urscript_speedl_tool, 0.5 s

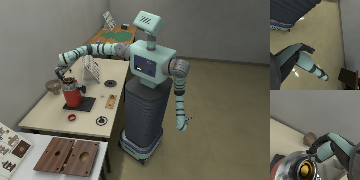R -540 637 935, 1 100 0, -86 1 50, 31, tips 12 18 104, 18 62 105, 3 62 105. L 550 981 867, 89 -7 46, 22 -82 -54, 81, tips 13 10 103, 18 -89 104, 3 -90 105. Base. Camera 1633, 3 62 79, 100 -5 0

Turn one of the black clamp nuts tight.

speedl(in_tool([0.015, 0.036, 0.004, 0.00, 0.00, 0.00]), a=5) # right
rq_move(143) # right
set_thumb([0.002, -0.001, 0.000]) # right
set_index([0.000, -0.004, 0.000]) # right
set_middle([0.000, 0.000, 0.000]) # right
speedl(in_tool([0.000, 0.000, 0.000, 0.00, 0.00, 0.00]), a=5) # left
rq_move(0) # left
set_thumb([0.000, 0.000, 0.000]) # left
set_index([0.000, 0.000, 0.000]) # left
set_middle([0.000, 0.000, 0.000]) # left
set_base([0.000, 0.000, 0.000])
